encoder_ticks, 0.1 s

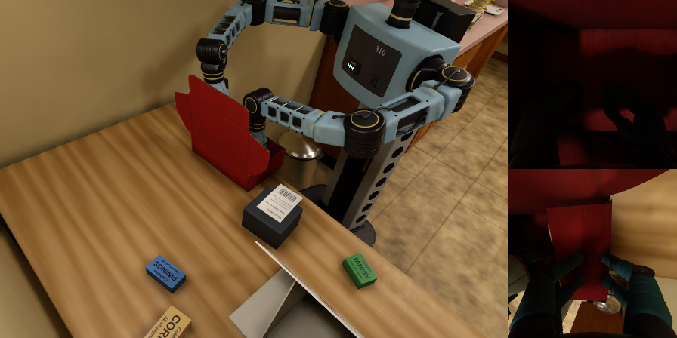R joints 89 42 -96 86 -81 77 -66, 521 -169 878, -4 19 -98, 31 -93 -19, 22, tips 18 -19 131, 19 19 131, -19 21 131, -19 -20 131. L joints 77 6 -96 76 -103 80 2, 467 -34 798, 4 1 -100, 34 -94 0, 37, tips 19 26 131, 19 -27 131, -19 -28 131, -19 27 131. Torso joints 651. Base. Camera 912 633 1541, -41 -58 -70, -87 48 11
3055,2527,956,3024,1128,2925,1294,22,18,-19,131,19,19,131,-19,21,131,-19,-20,131,2926,2121,957,2915,877,2958,2065,37,19,26,131,19,-27,131,-19,-28,131,-19,27,131,651,0,0,2048

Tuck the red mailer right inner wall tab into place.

3068,2509,932,3043,1076,2932,1332,19,18,-17,131,19,17,131,-19,17,132,-19,-17,131,2920,2118,947,2912,865,2949,2070,37,19,26,131,19,-27,131,-19,-27,132,-19,27,132,650,0,0,2048
